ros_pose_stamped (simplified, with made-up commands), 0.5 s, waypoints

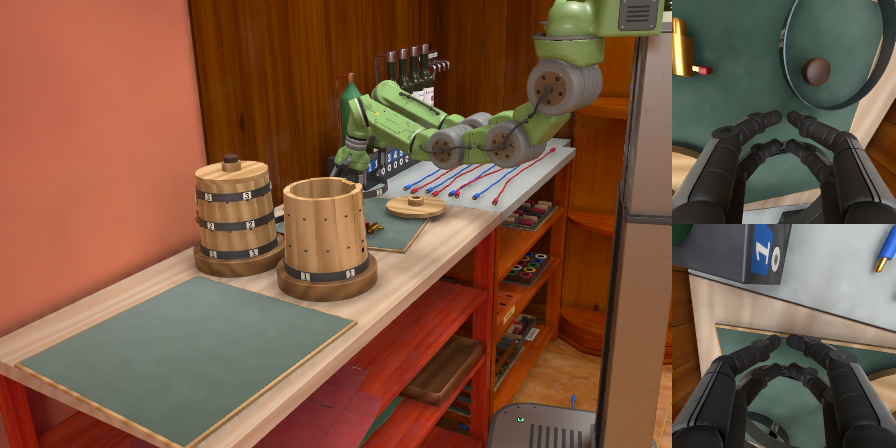R 657 -326 85, 26 4 -97, -97 -1 -26, 5, tips 18 -10 147, 18 11 147, -18 11 147, -18 -10 147. L 655 -86 84, 26 -3 -97, 97 1 26, 5, tips 19 10 146, 18 -10 147, -18 -10 146, -18 10 147. Base. Camera 88 1606 643, 31 -89 -34, -95 -32 -5
right_pose: {position: {x: 0.6570, y: -0.3260, z: 0.0854}, orientation: {x: -0.706, y: 0.696, z: -0.080, w: 0.105}}
right_gripper: {position: 0.0050}
right_thumb: {thumb_x: 0.0184, thumb_y: -0.0102, thumb_z: 0.1469}
right_index: {index_x: 0.0184, index_y: 0.0108, index_z: 0.1465}
right_middle: {middle_x: -0.0184, middle_y: 0.0111, middle_z: 0.1467}
right_ring: {ring_x: -0.0184, ring_y: -0.0103, ring_z: 0.1466}
left_pose: {position: {x: 0.6554, y: -0.0863, z: 0.0838}, orientation: {x: 0.699, y: 0.703, z: 0.082, w: 0.103}}
left_gripper: {position: 0.0046}
left_thumb: {thumb_x: 0.0188, thumb_y: 0.0103, thumb_z: 0.1464}
left_index: {index_x: 0.0184, index_y: -0.0103, index_z: 0.1466}
left_middle: {middle_x: -0.0184, middle_y: -0.0104, middle_z: 0.1465}
left_ring: {ring_x: -0.0184, ring_y: 0.0102, ring_z: 0.1468}
base: {forward: 0.0000, left: 0.0000, turn_left: 0.000}

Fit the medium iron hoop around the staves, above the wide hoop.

right_pose: {position: {x: 0.6558, y: -0.3051, z: 0.1916}, orientation: {x: -0.708, y: 0.689, z: -0.035, w: 0.150}}
right_gripper: {position: 0.0055}
right_thumb: {thumb_x: 0.0184, thumb_y: -0.0103, thumb_z: 0.1469}
right_index: {index_x: 0.0184, index_y: 0.0106, index_z: 0.1471}
right_middle: {middle_x: -0.0184, middle_y: 0.0100, middle_z: 0.1462}
right_ring: {ring_x: -0.0184, ring_y: -0.0099, ring_z: 0.1467}
left_pose: {position: {x: 0.6544, y: -0.0716, z: 0.1908}, orientation: {x: 0.706, y: 0.692, z: 0.037, w: 0.147}}
left_gripper: {position: 0.0044}
left_thumb: {thumb_x: 0.0188, thumb_y: 0.0103, thumb_z: 0.1458}
left_index: {index_x: 0.0184, index_y: -0.0106, index_z: 0.1461}
left_middle: {middle_x: -0.0184, middle_y: -0.0108, middle_z: 0.1470}
left_ring: {ring_x: -0.0184, ring_y: 0.0110, ring_z: 0.1471}
base: {forward: -0.0001, left: -0.0001, turn_left: -0.001}
